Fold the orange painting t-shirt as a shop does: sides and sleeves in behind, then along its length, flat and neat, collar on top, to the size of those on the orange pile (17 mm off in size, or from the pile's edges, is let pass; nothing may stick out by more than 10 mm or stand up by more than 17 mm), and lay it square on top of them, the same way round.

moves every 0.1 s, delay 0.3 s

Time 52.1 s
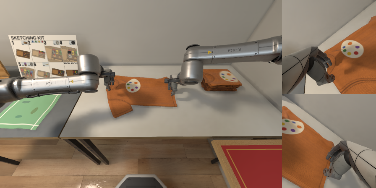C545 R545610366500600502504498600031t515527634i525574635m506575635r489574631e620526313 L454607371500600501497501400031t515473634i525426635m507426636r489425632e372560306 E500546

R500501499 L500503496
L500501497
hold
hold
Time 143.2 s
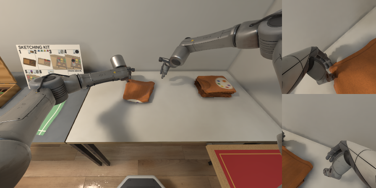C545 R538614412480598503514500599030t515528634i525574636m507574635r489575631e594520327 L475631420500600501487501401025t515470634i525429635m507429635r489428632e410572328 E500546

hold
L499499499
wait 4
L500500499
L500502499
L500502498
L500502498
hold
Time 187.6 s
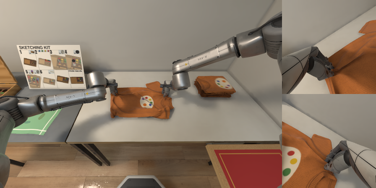C545 R541633383490599501503500600001t517541636i525560636m506555636r489555631e597520327 L455633385511599500499500400000t516462636i526446636m507445636r489449631e377579305 E500546

Rt502513496i498495497m500497499 Lt502479493
Rt502519493i498493496m500495498 L500502499t502479493m500506497
Rt503522493i498492496 Lt502479493
Rt503522493i499492496 Lt502479493
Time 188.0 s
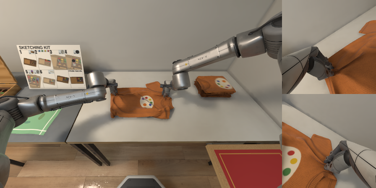C545 R540633383490599501503500600000t517540636i525555636m506557635r489552631e597520327 L455633385511599500499500400000t517461635i525447635m506445636r489449631e377579305 E500546

Rt503522493i499492496 Lt502479493
Rt503522492m499494498 Lt502479493
Rt503522492 Lt502479493
Rt503522492 Lt502479493
Rt503522492 Lt502479493
Rt503522492 Lt502479493
Rt503522492 Lt502479493
Rt503522492 Lt502479493
Rt503522492 Lt502479493
Rt503522492 Lt502479493
Rt503522492 Lt502479493
Rt503522492 Lt502479493
Rt503522492 Lt502479493
Rt503522492 Lt502479493
Rt503522492 Lt502479493
Rt503522492 Lt502479493
Rt503522492 Lt502479493
Rt503522492 Lt502479493
R501502499t503522492 L500500499t502479493
R501499498t503522492 L500497499t502479493
R501495498t503522492 L501493499t502479493
R501490498501500500500t503523492i497491496 L501487498501500500500t502479493
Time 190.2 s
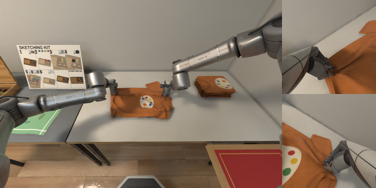C545 R540633383490599501503500600000t517541636i525554636m506556635r489552631e597520327 L455633385511599500499500400000t517461635i525447635m507445636r489449631e377579305 E500546

R500483498502499500500t503523492 L500482497502500500500t502479493
R500478498t503523492 L500478497502500501500t502479493
R501474498502500500500t503522492 L500474497502500501500t502479493
R501470498503500499500t503522492 L500469497502500500500t502479493
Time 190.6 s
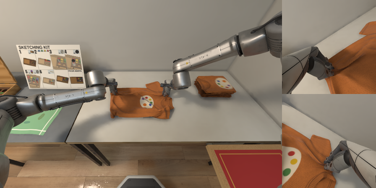C545 R541631382490599501504499600000t517541636i525554635m506557636r489552631e597518325 L455631384511599500499501400000t517461636i525447635m507445636r489449631e377578305 E500546

R501466498503500499500t503522492m500494497 L500466496502500500500t502479493
R501464498502500500500t503522492e501476488 L500463496503500501500t502479493e496480503
R503463500502499500500t503523492 L501462497503500501500t502479493e498479505
R504463501503499499500t503523492 L503461500503500500500t502479493e500480506
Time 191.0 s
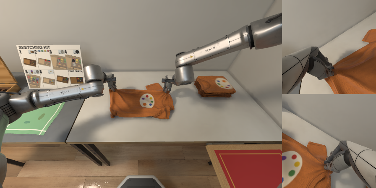C545 R541618382490599505503495600000t517541636i525554635m506556636r489552631e600508320 L455618383510599504499504400000t517460636i525447635m507445636r489449631e374571305 E500546

R507463503503500499500t503522492 L506462502503500500500t502479493i497511496
R509463505503500500500t503522492 L508464503503500501500t502479493
R511464506503500500500t503522492 L509464503502500501500t502480493m499507497
R511464506503500500500t503522492 L510463504502500500500t502479493
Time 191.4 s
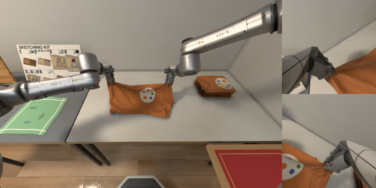C545 R542602383491599509502491600000t517541636i525554635m506557636r489552631e603497313 L455601384510599509499509400000t517460636i526447635m507445636r489449631e374562308 E500546

R511464505502499500500t503522492 L511464504503500500500t502479492
R512464505502499499500t503522492e514494485 L512464504503500501500t502479492
R513465505503500499500t503522492e517499486 L513464504503500501500t502479492
R514465505503500500500t503522492e515498485 L514464504503500500500t502479493
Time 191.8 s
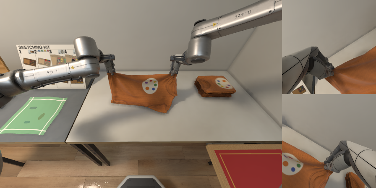C545 R547586386491599514502486599000t517541636i525554635m506556636r489552631e608491305 L459586386509599513499513401000t517460636i526448635m506446636r489449631e377555312 E500546

R514466506503499500500t503522492e511497486 L514465506503499500500t502479493
R513466510503499500500t503522492e507497490 L514466510503499500500t502479493
R514467513503500500500t503522492 L514467512503500501500t502479492
R514468513503500499500t503522492 L515468513503500501500t502479492
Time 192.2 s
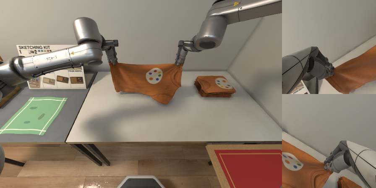C545 R553571388492598517501483598000t517541636i525554635m506556636r489552631e614489298 L465570388508598517499517401000t517460635i526448635m506447636r489449631e383548317 E500546

R515469512503500499500t503522492 L514469513503500500500t502479492e518483511
R514470511503500500500t503522492 L514470511503500500500t502479493
R512473510t503522492 L513473509503500500500t502479493
R511477509502500500500t503522492 L511477508t502479493
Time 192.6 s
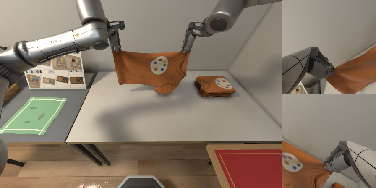C545 R558558394493598521500479598000t517541636i525554635m506556636r489552631e616488294 L470558393507598520500521402000t517460635i526448635m506447636r489449631e389542322 E500546

R509482507t503522492 L509481507502500500500t502479492
R507485505502500500500t503522492 L507485506t502479492
R504488504t503522492 L504489503t502479492
R502492502t503522492 L502492501501500500500t502479493
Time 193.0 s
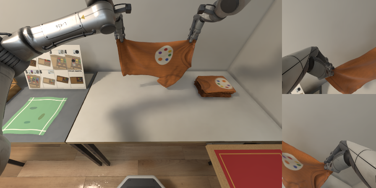C545 R564546399493597524500476597000t517541636i525554635m506556636r489552631e619489292 L477545399507597524499524403000t517460636i526448635m506447636r489449631e398535326 E500546

R501496500t503522492 L501496500t502479493
Rt503522492 Lt502479493
Rt503522492 L499499499t502479492
Rt503522492 Lt502479492
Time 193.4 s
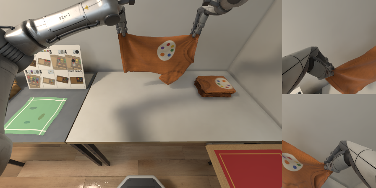C545 R566542401493597525500475597000t517541636i525554635m506556636r489552631e619490292 L479541401507597525499525403000t517460635i526448635m506447636r489449631e400533327 E500546

Rt503522492 Lt502479492
Rt503522492 Lt502479493
Rt503522492 Lt502479493
R498498499t503522492 L498499498t502479493
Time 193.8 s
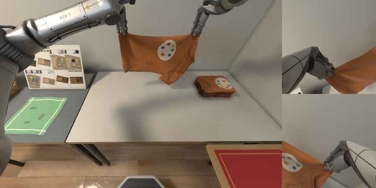C545 R566542401493596525500475597000t517541636i525554635m506556636r489552631e619490292 L479541401507597525499525403000t517460635i526448635m506447635r489449631e400533327 E500546

Rt503522492 Lt502479492
Rt503522492 Lt502479492
Rt503522492 Lt502479492
Rt503522492 Lt502479493
Rt503522492 Lt502479493
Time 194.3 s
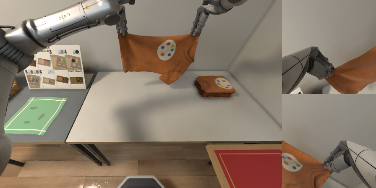C545 R566542401493596525500475597000t517541636i525554635m506556636r489552631e619489292 L479541401507597525499525403000t517460635i526448635m506447636r489449631e400533327 E500546

Rt503522492 Lt502479493
Rt503522492 Lt502479492
Rt503522492 L499499499t502479492
R499499500t503522492 L499499501t502479492
R499499503t503522492 L499499504501500500500t502479493
R500498508501499499500t503522492 L499499508t502479493
R500498513502499499500t503522492 L498499513501499500500t502479493
R500498518502500500500t503522492 L498498518502499500500t502479492
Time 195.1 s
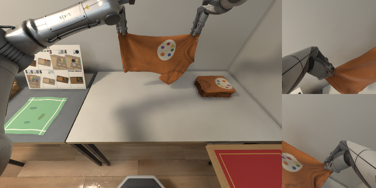C545 R566542402493596525500475597000t517541636i525554635m506556636r489552631e619489292 L479541402507597525499525403000t517460635i526448635m506447635r489449631e400533327 E500546

R500498522502501500500t503522492e487505517 L498498522503500499500t502479492
R500498526503500500500t503522492e485506520 L498498526503500499500t502479492e510501505
R500497529503500500500t503522492 L497498529503500500500t502479493e514499506
R501497530503500500500t503522492 L498497530503500500500t502479493e515500506
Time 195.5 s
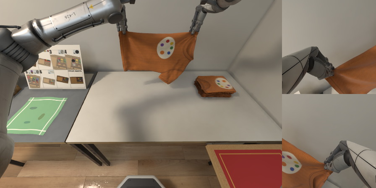C545 R566541409493596527499473596000t517541636i525554635m506556636r489552631e617491296 L478541409507596527500527404000t517460635i526448635m506447635r489449631e402533328 E500546

R501498530503500500500t503522492 L499497530504500499500t502479493
R501498527504500500500t503522492 L498497528t502479492
R500497524t503522492 L498498524503500500500t502479492
R499497519503500500500t503522492 L498498519503499500500t502479492
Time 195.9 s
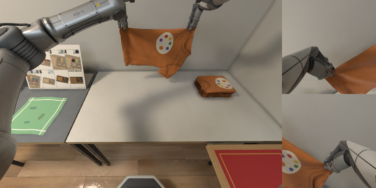C545 R567540424493595530499470595000t517541636i525554635m506556636r489552631e610495306 L478540424507595531500531405000t517460635i526448635m506447635r489449631e409533331 E500546

R500498514t503522492 L498498514503499500500t502479493
R500498509t503522492 L499498509t502479493
R499498504t503522492 L499498505t502479493
R499498501t503522492 Lt502479492
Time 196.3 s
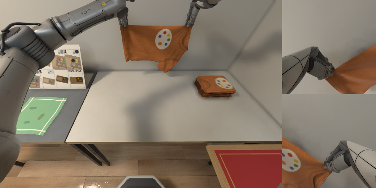C546 R567540433493594533499467594000t517541636i525554635m506556636r489552631e606500312 L477540433507594533501533406000t517460635i526448635m506447635r489449631e415533332 E500546

R500498499502501500500t503522492 Lt502479492
Rt503522492 Lt502479492
R499499498500500499500t503522492 Lt502479493
Rt503522492 Lt502479493
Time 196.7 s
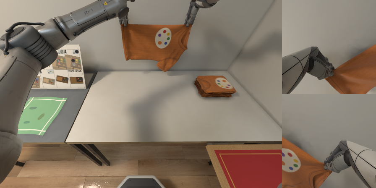C545 R567540435493594534500466594000t517541636i525554635m506556636r489552631e605501313 L477540435507594534501534406000t517460635i526448635m506447635r489449631e416533333 E500546

Rt503522492 Lt502479493
Rt503522492 Lt502479492
Rt503522492 Lt502479492
Rt503522492 Lt502479492
